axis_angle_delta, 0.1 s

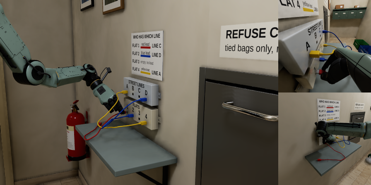R 623 321 106, 58 11 -81, 8 -99 -8, 1, tips 15 42 149, 21 70 151, 8 54 75, -13 52 68. Camera 429 -977 434, 21 96 -18, 98 -22 0

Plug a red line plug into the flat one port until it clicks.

position: 0.5 0.1 -0.1; rotation: 0.95 0.30 0.01 1.5; gripper: 0.0; thumb: 0.7 2.6 -0.9; index: 0.5 -2.6 -1.1; middle: 0.0 0.0 0.1; ring: 0.0 0.0 0.0
